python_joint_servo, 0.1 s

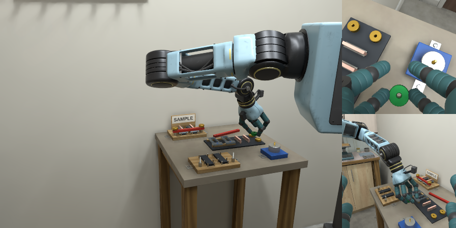R joints -8 52 2 137 125 -55 31, 337 -80 317, 7 100 -7, 100 -7 0, 112, tips 19 -66 131, 19 66 131, -19 66 131, -19 -66 131. L joints 52 79 -76 135 -122 48 -71, 407 191 100, 39 -35 -85, -67 -74 0, 19, tips 19 18 131, 19 -18 131, -19 -18 131, -19 19 131. Torso joints 776. Base. Camera -623 359 468, 94 15 -29, 15 -99 -2
right.servo_j([-0.136, 0.902, 0.041, 2.386, 2.187, -0.957, 0.534])
right.gripper.move(0.112)
right.move_thumb(0.019, -0.066, 0.131)
right.move_index(0.019, 0.066, 0.131)
right.move_middle(-0.019, 0.066, 0.131)
right.move_ring(-0.019, -0.066, 0.131)
left.servo_j([0.906, 1.387, -1.334, 2.352, -2.138, 0.829, -1.231])
left.gripper.move(0.019)
left.move_thumb(0.019, 0.018, 0.131)
left.move_index(0.019, -0.018, 0.131)
left.move_middle(-0.019, -0.018, 0.131)
left.move_ring(-0.019, 0.019, 0.131)
torso.move(0.776)
base.move(0.000, 0.000, 0.000)

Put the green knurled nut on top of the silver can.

right.servo_j([-0.137, 0.901, 0.041, 2.386, 2.187, -0.958, 0.532])
left.servo_j([0.932, 1.201, -1.364, 2.328, -2.182, 0.904, -1.236])
left.gripper.move(0.020)
left.move_thumb(0.019, 0.018, 0.132)
left.move_index(0.019, -0.017, 0.131)
left.move_middle(-0.019, -0.014, 0.130)
left.move_ring(-0.019, 0.015, 0.130)
